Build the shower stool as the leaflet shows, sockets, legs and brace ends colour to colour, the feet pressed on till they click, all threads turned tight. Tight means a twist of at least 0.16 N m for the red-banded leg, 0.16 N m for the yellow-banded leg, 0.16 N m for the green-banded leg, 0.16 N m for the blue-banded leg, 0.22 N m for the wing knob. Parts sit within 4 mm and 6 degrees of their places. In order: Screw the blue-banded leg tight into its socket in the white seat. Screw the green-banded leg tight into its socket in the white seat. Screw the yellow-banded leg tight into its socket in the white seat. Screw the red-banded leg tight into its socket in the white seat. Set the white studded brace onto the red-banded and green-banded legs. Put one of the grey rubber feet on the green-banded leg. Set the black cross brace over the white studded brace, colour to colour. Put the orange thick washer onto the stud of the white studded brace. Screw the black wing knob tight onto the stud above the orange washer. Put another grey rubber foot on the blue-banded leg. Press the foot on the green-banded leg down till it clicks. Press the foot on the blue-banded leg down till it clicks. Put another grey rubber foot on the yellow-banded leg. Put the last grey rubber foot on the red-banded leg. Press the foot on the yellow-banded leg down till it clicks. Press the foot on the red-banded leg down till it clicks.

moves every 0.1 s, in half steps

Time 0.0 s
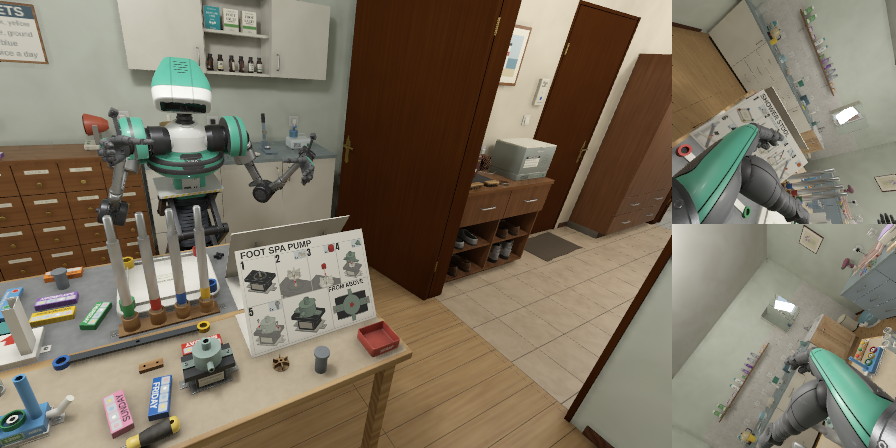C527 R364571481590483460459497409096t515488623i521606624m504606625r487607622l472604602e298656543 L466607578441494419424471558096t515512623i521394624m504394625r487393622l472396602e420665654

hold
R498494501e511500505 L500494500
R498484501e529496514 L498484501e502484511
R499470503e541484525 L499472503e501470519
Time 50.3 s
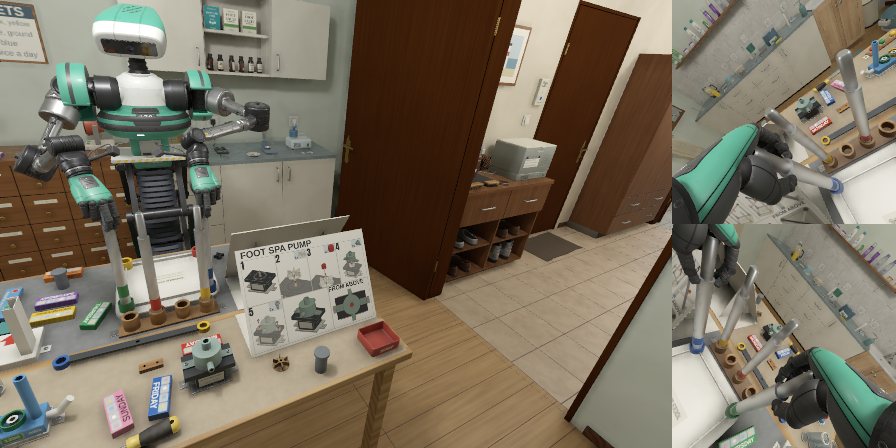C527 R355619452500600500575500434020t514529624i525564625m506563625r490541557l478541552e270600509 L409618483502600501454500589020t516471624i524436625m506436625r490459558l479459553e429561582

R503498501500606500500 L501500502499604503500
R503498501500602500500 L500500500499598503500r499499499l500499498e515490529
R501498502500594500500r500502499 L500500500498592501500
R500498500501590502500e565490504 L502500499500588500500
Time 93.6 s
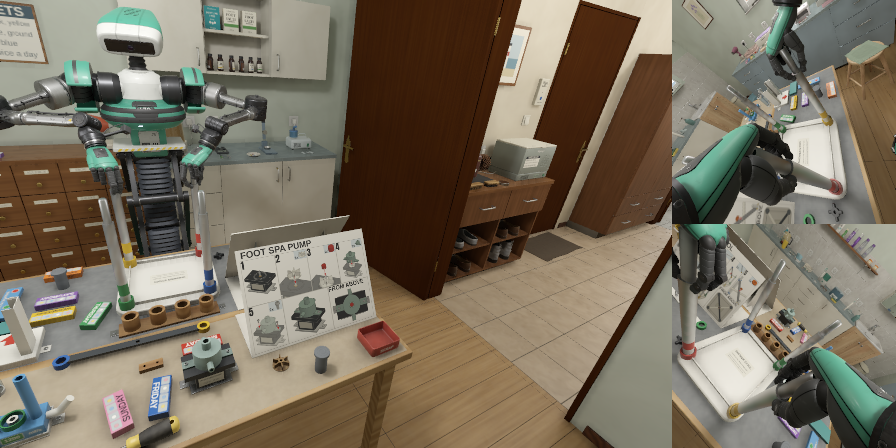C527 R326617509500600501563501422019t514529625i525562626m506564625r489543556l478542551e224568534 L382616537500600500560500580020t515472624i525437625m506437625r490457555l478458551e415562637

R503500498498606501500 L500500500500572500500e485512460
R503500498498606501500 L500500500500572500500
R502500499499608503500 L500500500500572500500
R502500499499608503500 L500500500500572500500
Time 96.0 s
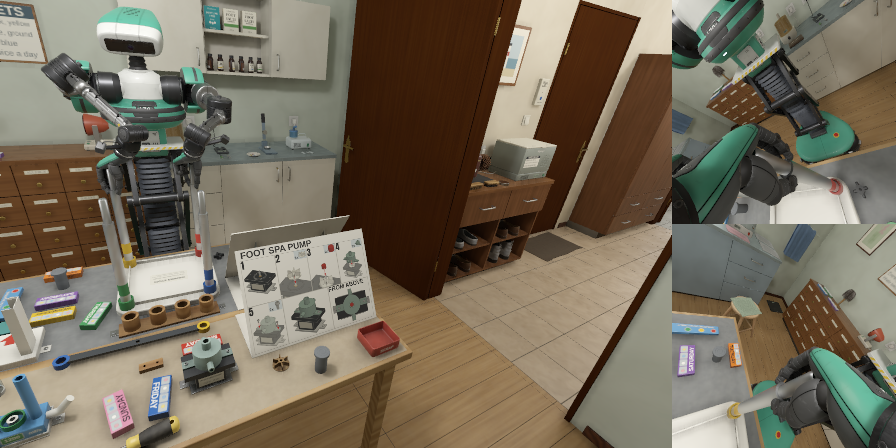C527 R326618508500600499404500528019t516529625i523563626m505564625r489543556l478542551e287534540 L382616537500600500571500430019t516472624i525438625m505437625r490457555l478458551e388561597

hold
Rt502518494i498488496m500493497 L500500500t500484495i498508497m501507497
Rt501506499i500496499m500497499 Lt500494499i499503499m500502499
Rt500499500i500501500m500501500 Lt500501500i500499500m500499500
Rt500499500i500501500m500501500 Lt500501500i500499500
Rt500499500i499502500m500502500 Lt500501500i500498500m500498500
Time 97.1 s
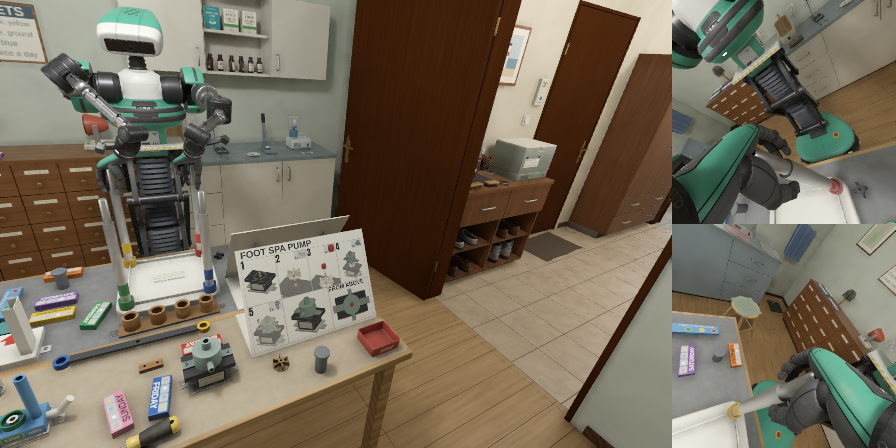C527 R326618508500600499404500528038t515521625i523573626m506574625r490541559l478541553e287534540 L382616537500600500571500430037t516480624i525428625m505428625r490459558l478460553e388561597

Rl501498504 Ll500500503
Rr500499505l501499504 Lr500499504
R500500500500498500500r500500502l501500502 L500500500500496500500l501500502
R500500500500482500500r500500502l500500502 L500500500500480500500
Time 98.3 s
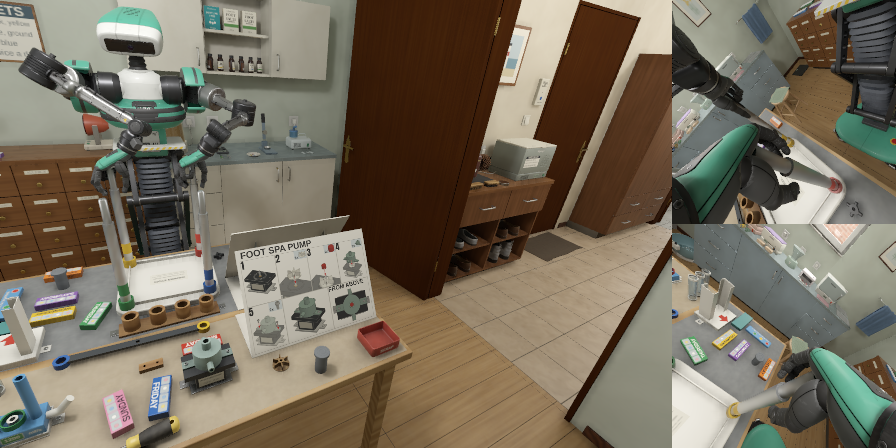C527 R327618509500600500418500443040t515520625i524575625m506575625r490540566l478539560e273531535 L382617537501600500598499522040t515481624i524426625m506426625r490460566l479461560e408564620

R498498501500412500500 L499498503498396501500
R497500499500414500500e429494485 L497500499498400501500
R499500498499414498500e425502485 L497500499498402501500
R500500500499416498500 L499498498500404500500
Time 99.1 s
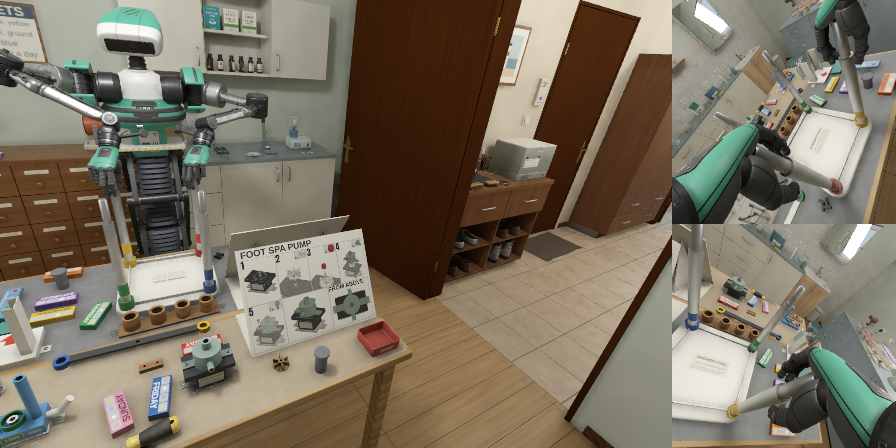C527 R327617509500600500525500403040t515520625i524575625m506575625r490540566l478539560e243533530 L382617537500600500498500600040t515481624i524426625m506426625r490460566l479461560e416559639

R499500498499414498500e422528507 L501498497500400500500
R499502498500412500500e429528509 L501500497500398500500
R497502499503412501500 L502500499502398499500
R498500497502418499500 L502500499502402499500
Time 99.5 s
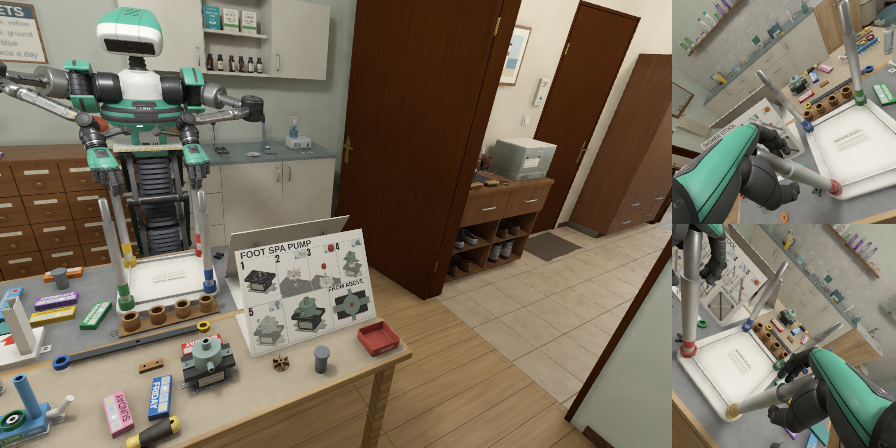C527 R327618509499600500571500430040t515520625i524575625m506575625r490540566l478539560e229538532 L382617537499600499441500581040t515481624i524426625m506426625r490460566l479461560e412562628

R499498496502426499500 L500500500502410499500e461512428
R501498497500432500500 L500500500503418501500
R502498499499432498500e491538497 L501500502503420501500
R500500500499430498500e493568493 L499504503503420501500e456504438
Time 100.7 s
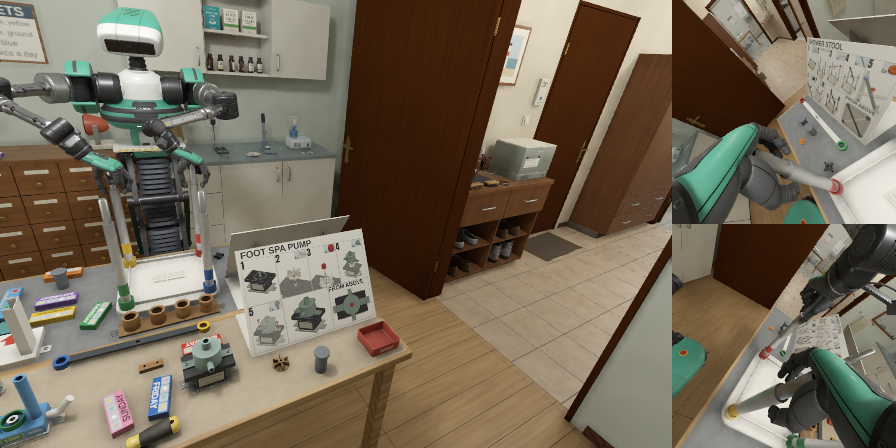C527 R327618509500600501591500542040t515520625i524575625m506575625r490540566l478539560e232552530 L382617537500600500411500455040t515481624i524426625m506426625r490460566l479461560e393557601

Rt500505500i500497500m500496500 L499498498t500496500i500503500m500503500
R498500501t500506500i500495500m500495500 Lt500495500i500505500m500505500
R499500503t500506500i500495500m500495500 L497498499t500495500i500505500m500505500e498490497
Rt499506500i500495500m500495500 L498498501t500495500i500505500m500505500e499486498
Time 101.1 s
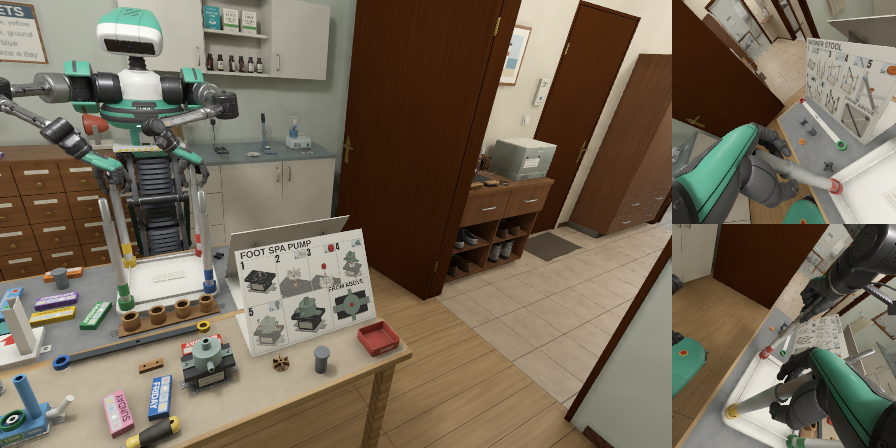C527 R326618509500600501591500542030t516525625i524570625m506570625r490540566l478539560e232552530 L382616537500600500411500455031t515476624i524430625m506430625r490460566l479461560e393556601

Rt499503500i500495500m500495500 L501498502499500498500t500496500i500505500m500505500e499486498
Rt500500499i500495500m500495500 Lt500496500i500505500m500505500
Rt500500499i500495500m500495500 L500500500t500498500i500505500m500505500
Ri500495500m500497500 L500500500t500500499i500505500m500505500
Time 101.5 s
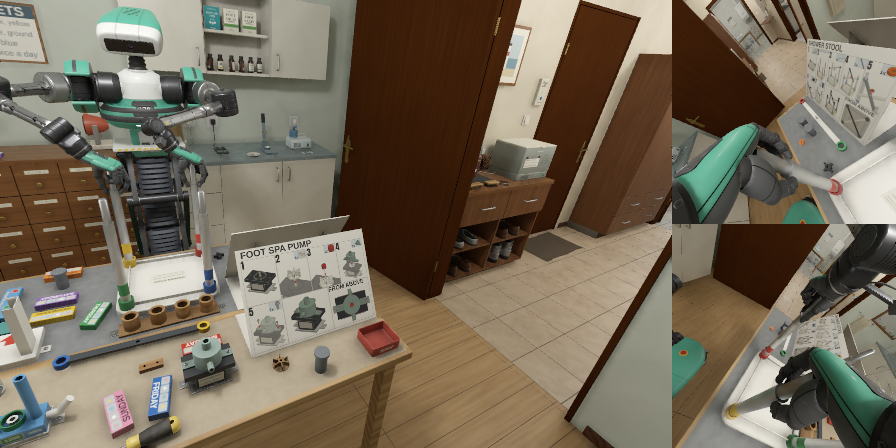C527 R326618509500600500591500542024t515525625i524564625m506564626r490540566l478539560e232552530 L382616537501600500411500455023t515474625i524436626m506436626r490460566l479461560e393554601

Ri500495500m500500499 Lt500493498i500502499m500502499l500500499
Rt500502500i500499500m500498500 Lt501484496i499505498m500505497r500500497l500500498
R497500499500508500500t501512497i499497498m500495498r500500499l501500499 L497500499500508500500t502475493i498509497m500509496l501500497e503490505
R497500499498538501500t502520495i498493497m499491497r500500497l501500497 L500500500500544500500i498510497m500510496r500500497e518464517
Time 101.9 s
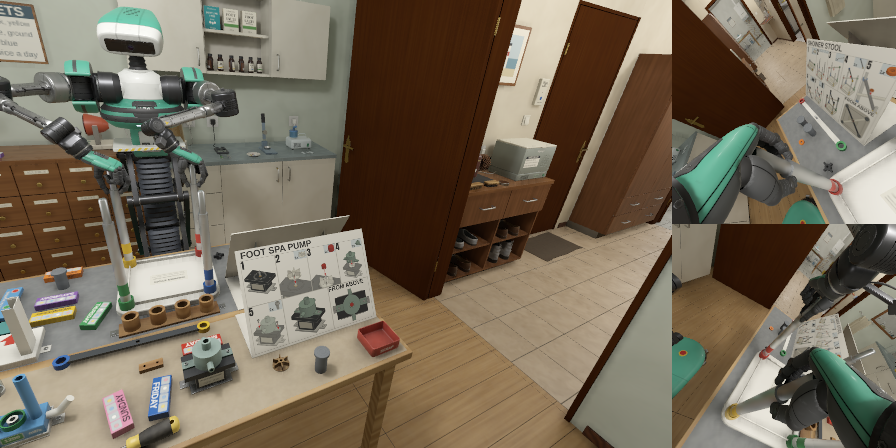C527 R326618509500600501591500541022t515526624i524562625m507563626r490540566l479539559e232551530 L382616537500600500410500457020t515472624i524436625m506436625r490460564l479461558e393554601

R499500498498568501500t502517496 L500498500500580500500i498511497m499511496r500500497l501499497
R499500503500580500500t502517495i499492497m499491496r500500497l501500497 L501500502500592500500m499511495r500500497
R499498503500580500500t502519494i499490497m500489495r500500497 L499500503500588500500i499511496r500500497l500500498
R501500502500576500500t503521494i498489497m500488495l501501498 L501500502500584500500i499512496r500500497l500500498
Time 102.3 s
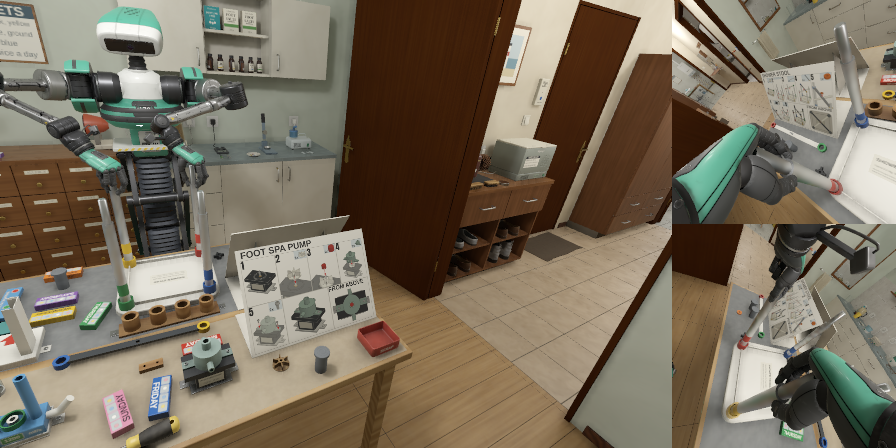C527 R326618509499600500600501491020t514528624i524562625m506563625r490540562l479539556e225546532 L382616537500600500401500513020t516471624i523436625m505437625r490460560l479460555e401547609

R501500502500572500500r500500497l500500498e491490504 L501500502500582500500
R499500503500572500500t503521493l500500498e493520500 L501500502500582500500r500499498l500499498
R499500503500578500500r500501497l500500498 L501500502500590500500
R500500500499586498500 L501500502500598500500
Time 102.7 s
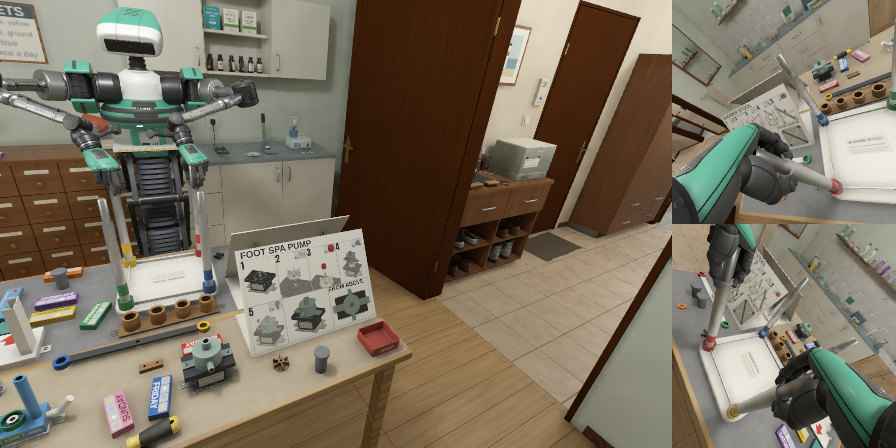C527 R326618509500600501582501443020t514528624i524562625m506563625r490540559l479539553e225547532 L382617537500600500426500567020t516471624i524437625m505437625r490459558l479460552e410546622

R500500500497592499500 L501500502500602500500r500499499l500499499e532498572
R500498500498592501500r500501498l500501499 L501500502498602501500
R500498500499584503500 L501500502498596501500
R502500499498576501500 L503500501498588501500t500478492r499499499
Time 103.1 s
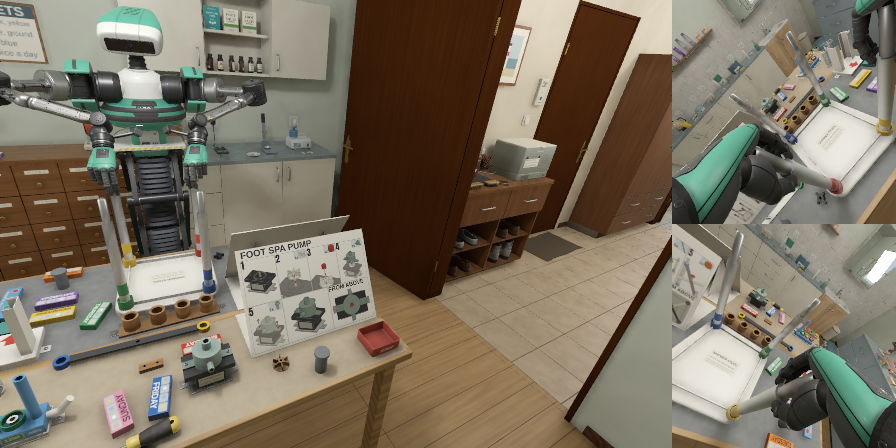C527 R326618509500600500533500406020t514527624i523562625m506563625r490542557l478540552e235548529 L382617537500600500487500599020t516471624i524437625m505437625r490458557l478459551e415546635

R500498500500572500500r500502499l500501499e565502490 L502500499500580500500
R500498500501570502500 L502500499498576501500
R501500502501568502500e567498496 L502500499498574501500e501516494
R501498502501568502500 L503500501500578500500
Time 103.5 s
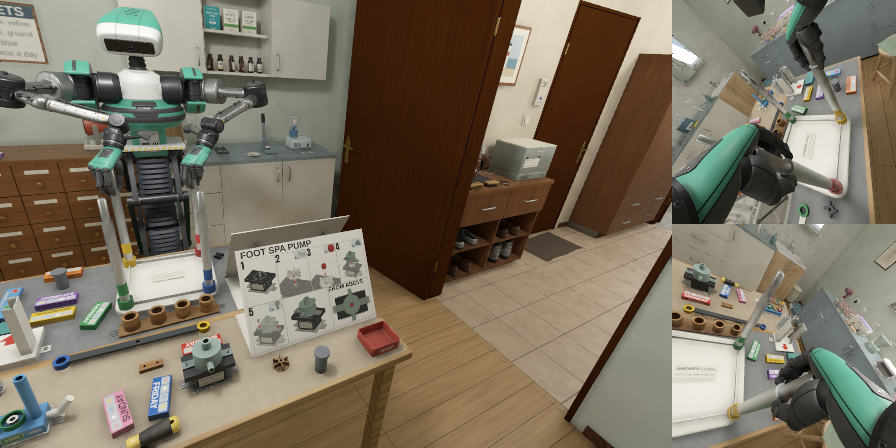C527 R326618509501600500484500401020t514527624i523562625m506563625r490543556l478541551e247548528 L382617537500600500541500591020t515471624i524437625m505437625r490458556l478459551e416548636

R501498502499572503500e563504501 L502500499500582500500e490528468
R500500500501578502500 L500500500501590502500
R500500500501584502500e570510508 L499500498500596500500
R500500500501590502500e571492512 L499500498500602500500
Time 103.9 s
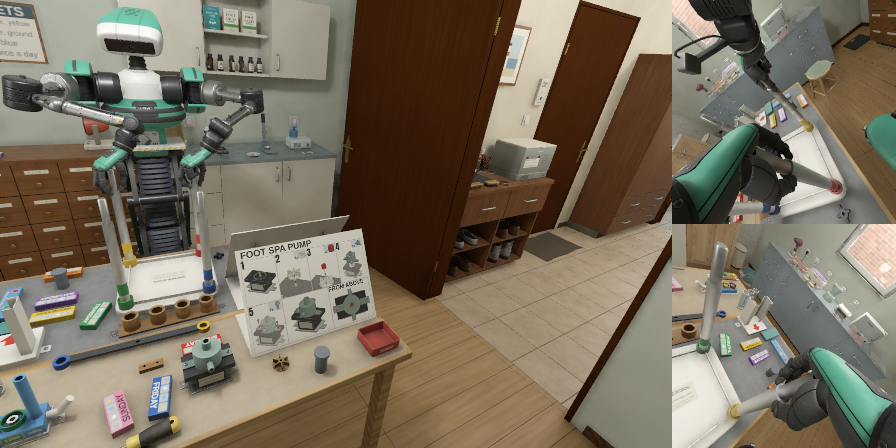C527 R326618509501600500436500423020t514527624i523562625m506563625r490543556l478541551e260550529 L382617537500600500586500550020t515471624i524437625m505437625r490458556l478459551e412554627

R500500500501592502500e573470516 L499500498500604500500
R501500502501592502500e571464522 L499500498500604500500
R500500500500590500500e564464524 L499500498500604500500
R500498500502582499500 L499500498502594499500
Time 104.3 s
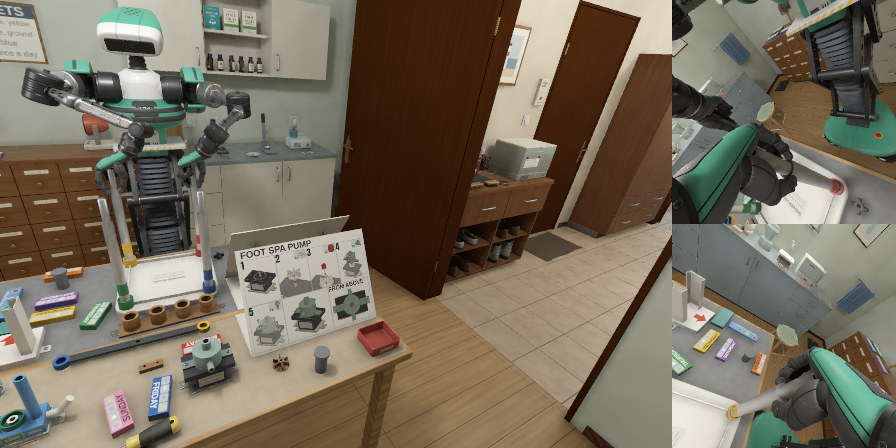C527 R326618509499600499403499477020t514527624i523562625m506563625r490543556l478541551e274544532 L382617537499600499598500480020t515471624i524437625m505437625r490458556l478459551e401557609

R501500502502564499500e537488516 L497500499501574497500
R502502503503548501500e546456529 L497498499501556497500
R501500502500542500500e560434542 L500498500501548497500
R503500501499540498500e557450541 L500500500501544497500
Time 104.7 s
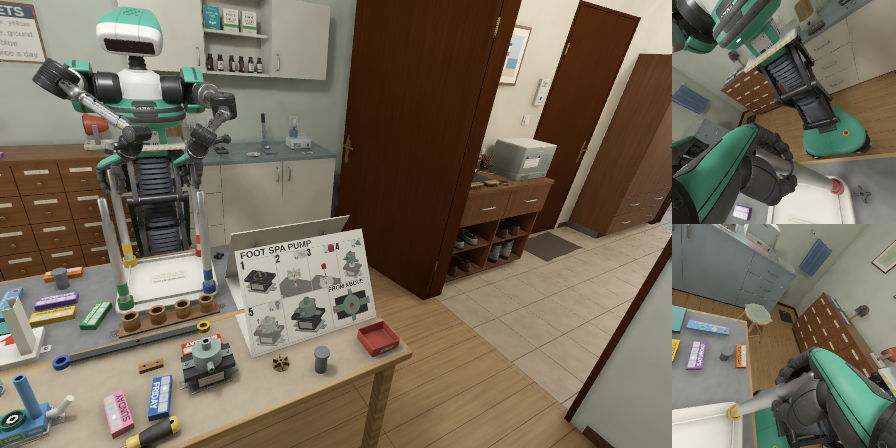C527 R326618509499600499401499516020t514528624i523562625m506563625r490543556l478541551e283537538 L382617537499600499580500440020t516472624i524437625m505437625r490458556l478459551e391557599

R502498499501526497500 L500498500501530497500
Re514492510
hold
hold
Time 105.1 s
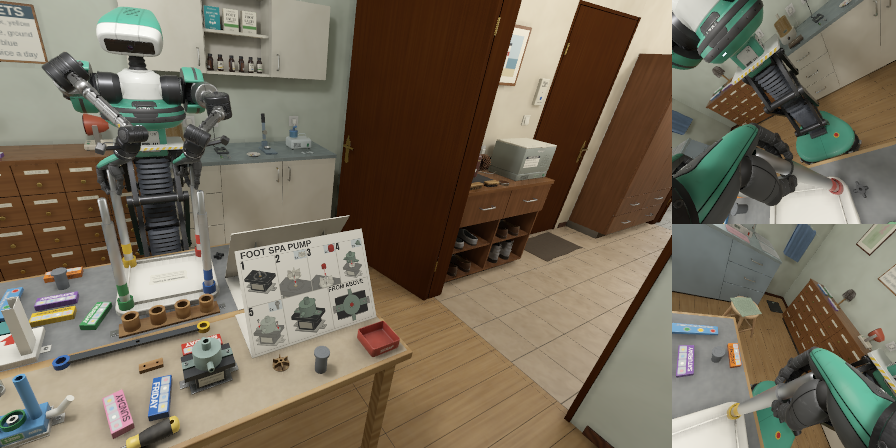C527 R326618509500600499404500528020t514528624i524562626m506563625r490543556l478541551e287533541 L382617537500600500571500430020t516472624i524437625m505437625r490458556l478459551e388557597

Rt503516496i499491497m500490496 Lt500483495i498509497m500507497
Rt501505499i500497499m500497499 Lt500494499i499503499m500503499
Rt500499500i500501500m500501500 Lt500501500i500499500m500499500
Rt500499500i499501500m500501500 Lt500501500i500499500m500499500
Rt500498500i499502500m500501500 L500500500t500501500i500498500m500498500
Rt500498500i500502500m500502500 Lt500502500i500498500m500498500
Rt500495500i500507500m500506500r500499501l500499501 Lt500505500i500494500m500494500r500501501l500501501
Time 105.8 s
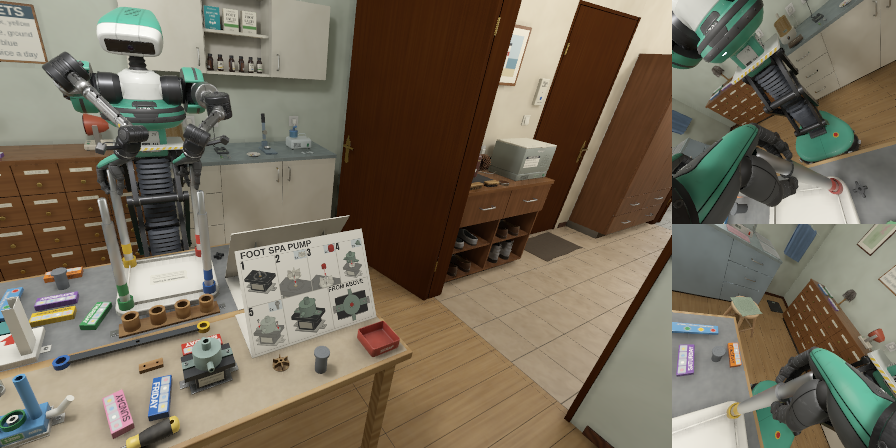C527 R326618509500600500404500527026t514525624i524565626m506566626r490543556l478541551e287533541 L382617537500600500571500430026t516474624i524434625m505434625r490458556l478459551e388557597

Rt500493500i500511499m500510499r500499502l501498503 Lt500507500i500492500m500492500r500503503l500501504
Rt501495500i500508499m500507499r500498506l501498505 Lr500501506l500501503
Ri500503500r500499504 Lt499502500m501496500r500500504l501501506
Rr500499507 Lr500500503l501501504
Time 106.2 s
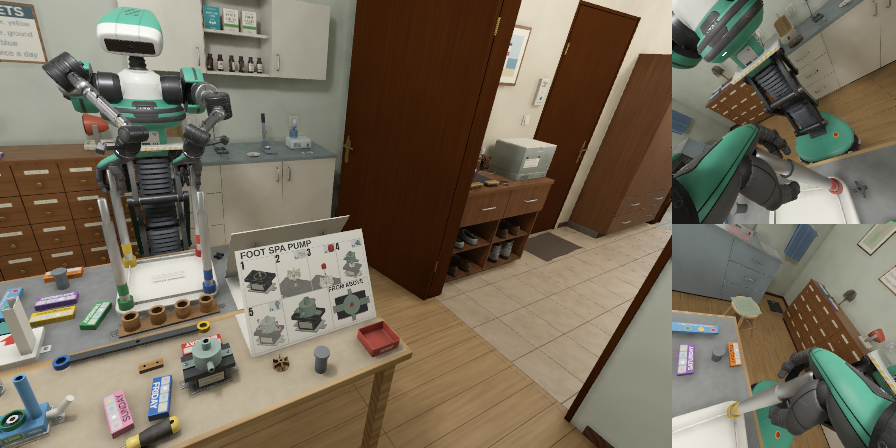C527 R326618509500600500404500527041t515519624i524575625m506575625r490541561l479539555e287533541 L382617537500600500571500430040t515481624i524426625m506426625r490460561l478460556e388557597

Rl500500502 Lr500500502l501501503
R500500500500494500500r500499503 L500500500500494500500r500500502l500500502
R500500500500466500500r500500501l500500502e487496492 L500500500500460500500r500500502
R500498500501432502500e466496482 L500500500500422500500r500500502
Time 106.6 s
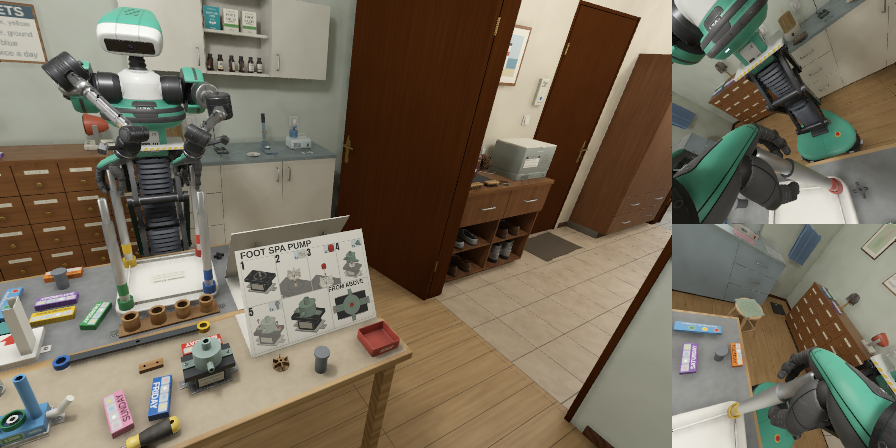C527 R326618509500600500402500518041t515519624i524574626m506575625r490540565l478539558e286533541 L382617537500600500578499437040t515481624i524426625m506425625r490460564l478461559e390557598

R501498502500414500500l500500502e450498473 L501498502500402500500r500500502e580498576
R502500503500410500500e443508469 L502500503498398501500l501500500
R502498503500410500500e439506471 L501496502498398501500
R500498500499410498500 L498498501498398501500
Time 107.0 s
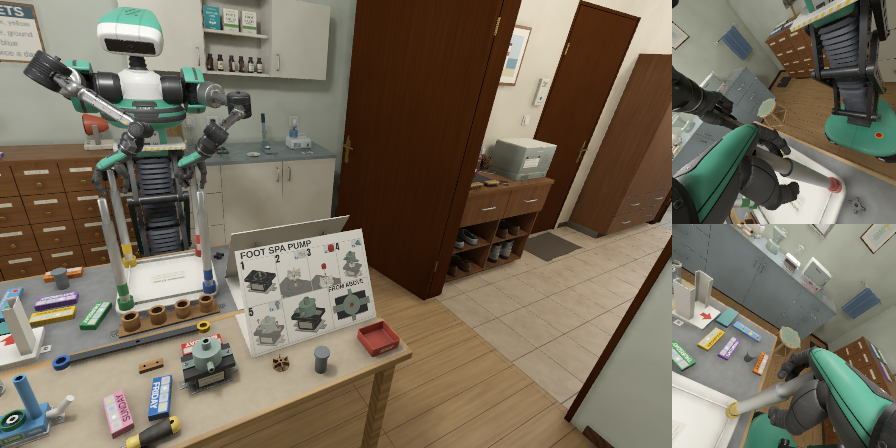C527 R326618509500600501410500457041t515519624i524574626m506575625r490540566l478539559e275533535 L382617537501600500600499502040t515481624i524426625m506425625r490460566l479461560e405556614

R499500498499410498500 L498498501498396501500
R500500500498412501500e441488487 L498498501498396501500e543476585
R501498502498414501500 L500498500498400501500
R500498500500416500500 L500498500498404501500e520450551
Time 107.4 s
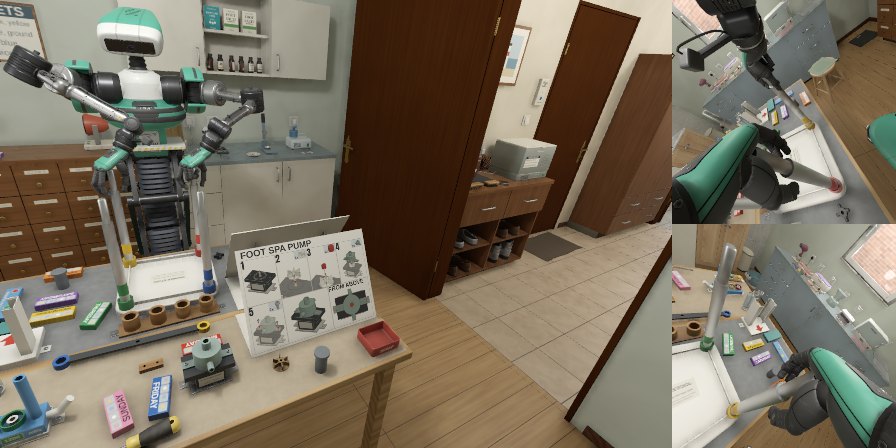C527 R327618509500600500453500412041t515519624i524574626m506575625r490540566l478539559e263531532 L382617537501600501574499568040t515481624i524426625m506425625r490460566l479461560e414552631

R499498498500424500500e427502489 L498496501497414502500
R497500499500434500500 L497496499497424502500e500444514
R497502499500440500500e435514493 L498502501500430500500e493446500
R500498500500440500500e433520494 L499498498500430500500
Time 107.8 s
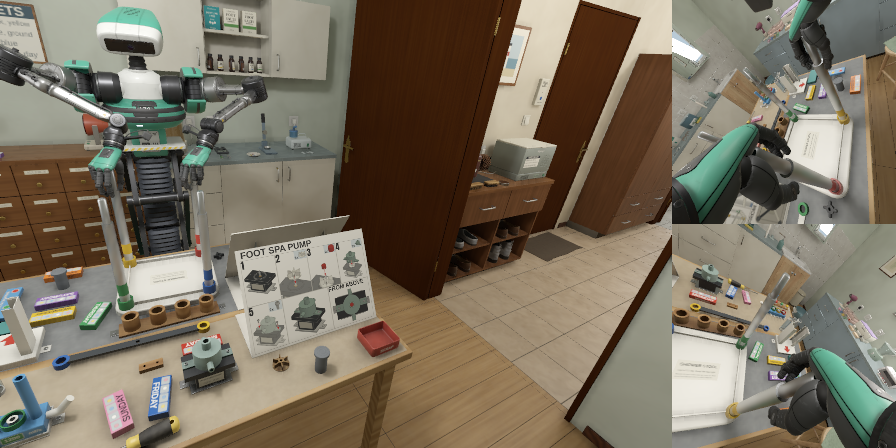C527 R327618509500600500501500400041t515519624i524574626m506575625r490541566l478539559e250531531 L382617537500600500526500596040t515481624i524426625m506425625r490460566l479461560e414541635

R500502500502440499500 L501502502501430502500
R500500500502438499500 L500498500500426500500
R500500500499428498500e428526505 L500498500500416500500e488496467
R498500501499418498500 L499498498500404500500
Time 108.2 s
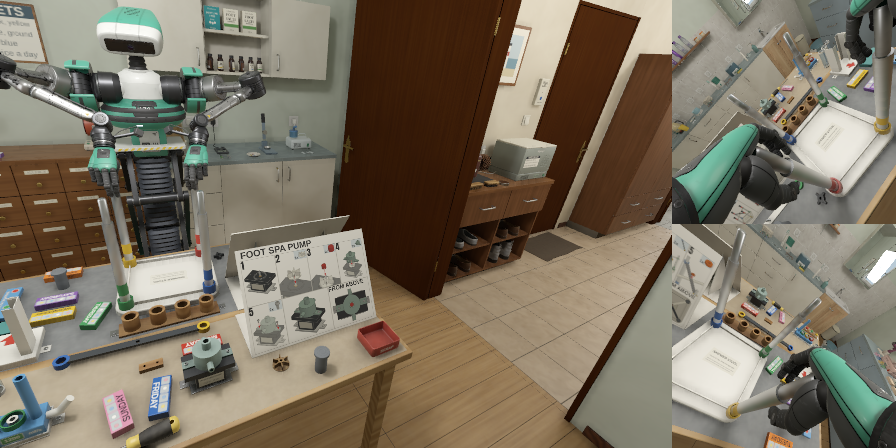C527 R327618509500600500546500411041t515519624i524574626m506575625r490540566l478539559e237535531 L382617537500600500474500597040t515481624i524426625m506425625r490460566l479461560e413538631

R497500499500412500500e435528510 L499498496500398500500e471500432
R496498498503412501500 L498498497499398498500
R499500498502418499500 L499500498499406498500e458500427
R501500497501426497500 L501502502500416500500
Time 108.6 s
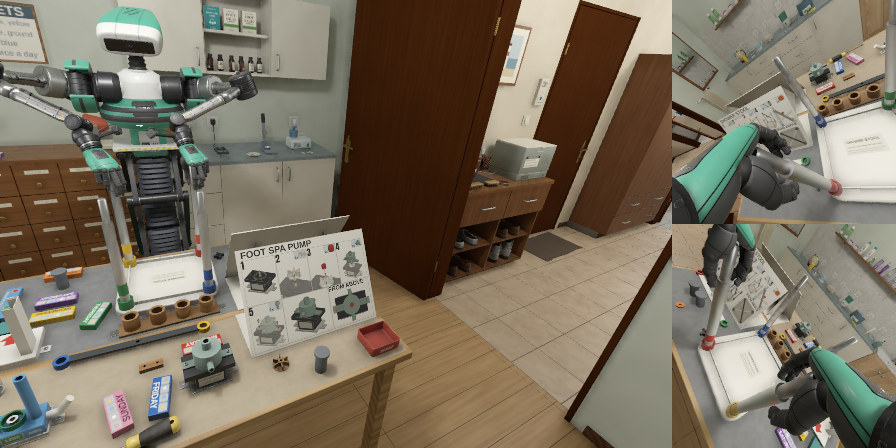C527 R326618509499600500589501454041t515519624i524574626m506575625r490541566l478539559e227539532 L382617537500600499418501557040t515481624i524426625m506425625r490460566l479461560e406538618

R502500499500430500500e489536498 L501500502503420501500
R502496499500430500500e491562494 L500500500503420501500
R500500500500428500500 L498500501501418502500
R497502499500422500500 L498502501500412500500
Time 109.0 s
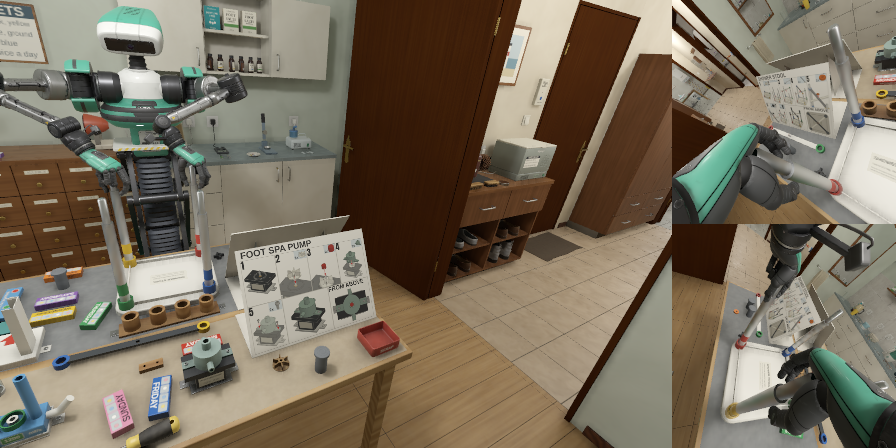C527 R327618509499600500600501495041t515519624i524574626m506575625r490540566l478539559e226548532 L382617537500600499401500511040t515481624i524426625m506425625r490460566l479461560e398541607

R500500500500418500500 L500500500500408500500
R501498502502440499500 L500500500502436499500
hold
L501500502500496500500
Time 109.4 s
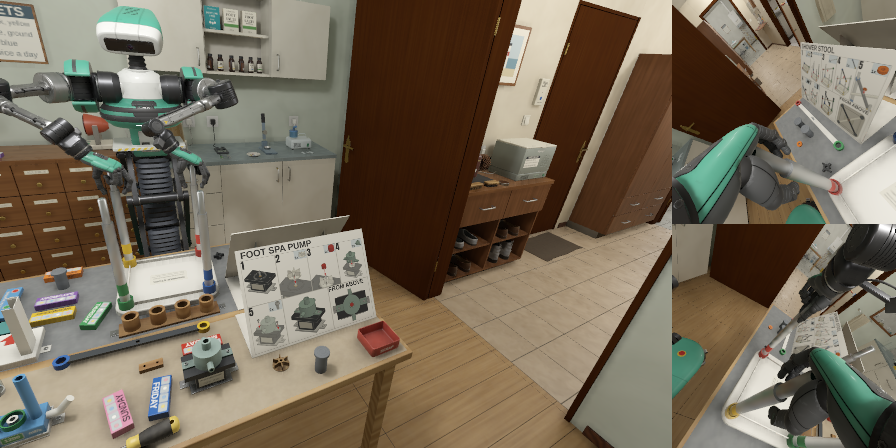C527 R326618509500600501591500541041t515519624i524574626m506575625r490540566l478539559e232553530 L382617537501600500408501460040t515481624i524426625m506425625r490460566l479461560e392546600

hold
hold
hold
R501502497
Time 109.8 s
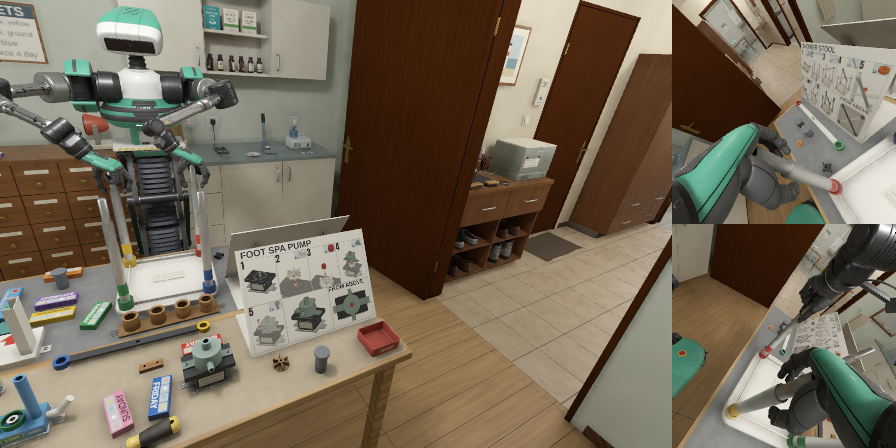C527 R326618509500600501591500540041t515519624i524574626m506575625r490540566l478539559e232553530 L382617537500600499408500460040t515481624i524426625m506425625r490460566l479461560e392546600

hold
hold
R498500501
hold
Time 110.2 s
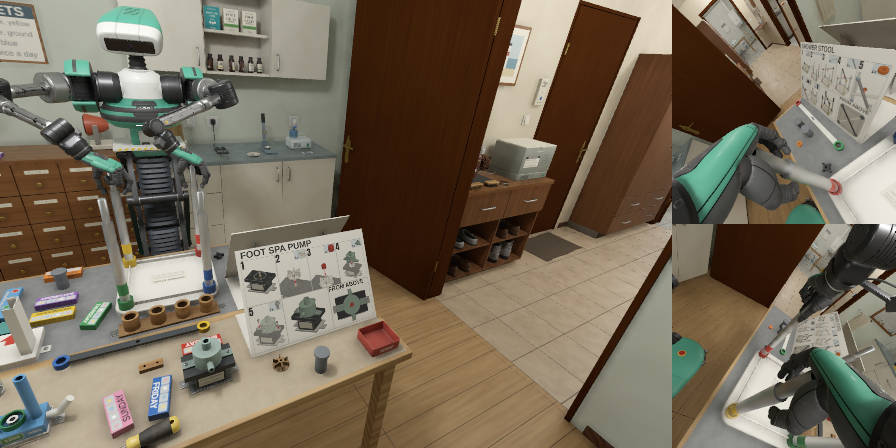C527 R326618509499600501592500540041t515519624i524574626m506575625r490540566l478539559e232553530 L382617537500600500408500460040t515481624i524426625m506425625r490460566l479461560e392546600

hold
Rt500505500i500494500m500496500 Lt500495500i500505500m500505500
R499498503
Ri500494499m500496500 Lt500495500i500505500m500505500
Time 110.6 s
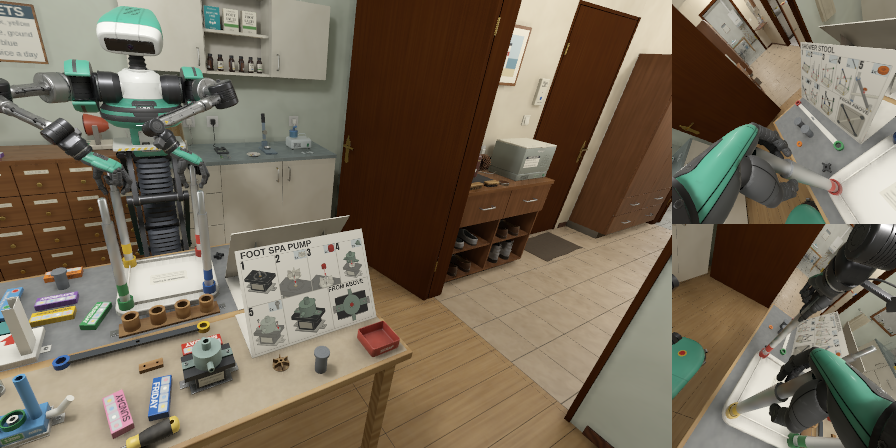C527 R326618509499600501592500540032t515523624i524569626m506571625r490540566l478539559e232553530 L382617537500600500408500460031t515476624i524430625m506430625r490460566l479461560e392546600

Rt500503500i500494499m500496500 Lt500496500i500505500m500505500
R498500501t500503500i500495500m500496500 Lt500496500i500505500m500505500
Rt500503500m500496500 Lt500496500i500505500m500505500
Rt500504500i500496500m500496500 Lt500501500i500505500m500505500
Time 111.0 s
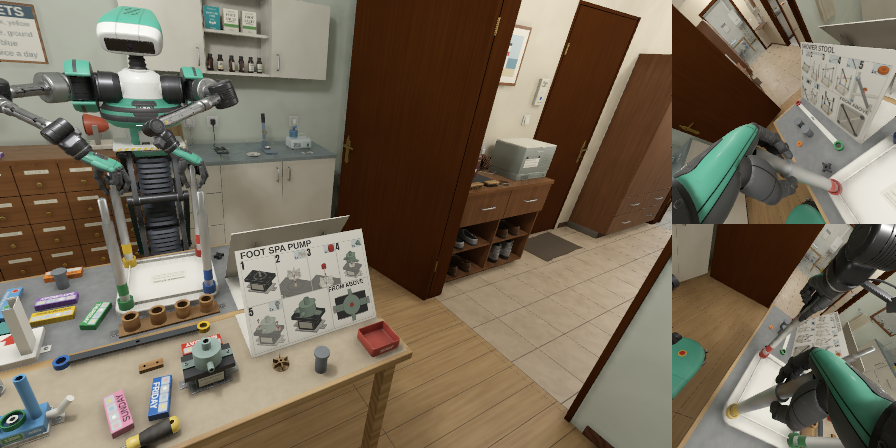C527 R326618509500600501592500540025t515526624i524564625m506566625r490540566l478539559e231553530 L382617537500600499408500460023t515474625i524436626m506435626r490460566l479461560e392546600

Ri500501500m500496500 L500500500501500502500t500498500i499501500m500501500
Rt500499500m500496500 Lt501489497i499504498m500504498r500500499l500500499
R500500500500506500500t500504499i499497499m500499499 L498500501500506500500t502480494i498508497m499507496r500500497l500500497
R499500498500536500500t501513497i499492498m500496498r500500498l501500498 L498500501500540500500t502476492i498511497m499510496e515482514
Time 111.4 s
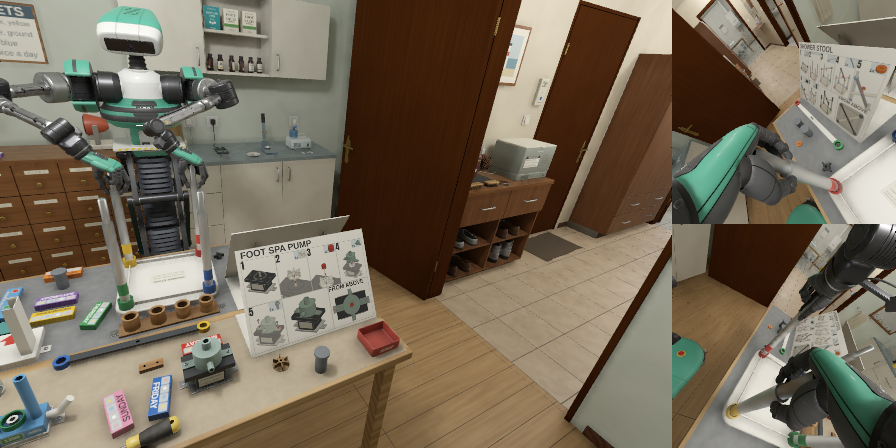C527 R326618509499600501592500539024t515526624i524564625m506565625r490540566l478539559e231553530 L382617537500600500408500462021t515472624i524436625m506436625r490460565l479461558e392546600

R499500498499566498500t501514497r500500497e463470510 L500498500500576500500i498511497r500500497l501500497
R498500501497580499500t501514496i499492498m500494498l501501497 L498498501500590500500i499512496m500510496r500500497
R501498502499578498500t501516496i498491498m500493498r500500497 L498498501500588500500l501499498
R501500502500574500500t502517495i498489497m499491497l501500498 L503500501500584500500r500500497l500500498
